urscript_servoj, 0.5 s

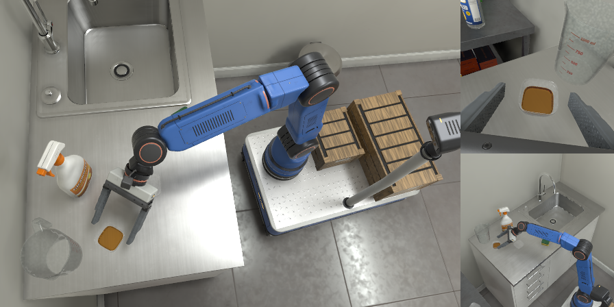R joints -10 8 89 42 44 -57, 1030 188 972, 55 57 -61, 72 -70 0, 104. Camera 849 400 2037, -18 -31 -93, -96 27 9
servoj([-0.1672, 0.1427, 1.5605, 0.7407, 0.7723, -0.9933])
rq_move(48)

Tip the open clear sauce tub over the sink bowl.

servoj([-0.1829, 0.1819, 1.5830, 0.7791, 0.7091, -1.0418])
rq_move(66)
